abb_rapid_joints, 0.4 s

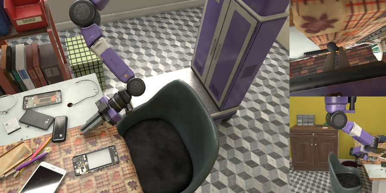R joints -22 59 -117 83 -1 -92 -58, 704 477 27, 88 21 -43, -23 97 2, 10. Torso joints 460. Camera 649 1000 826, -21 -59 -78, -95 32 1
MoveAbsJ [-21.9,59.2,-117.1,83.0,-1.4,-92.0,-57.7], vmax, fine, tool0;
g_MoveTo 10.0;
Set_torso [460.0];

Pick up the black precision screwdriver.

MoveAbsJ [-18.9,55.8,-106.1,85.9,-1.4,-91.9,-42.9], vmax, fine, tool0;
g_MoveTo 0.5;
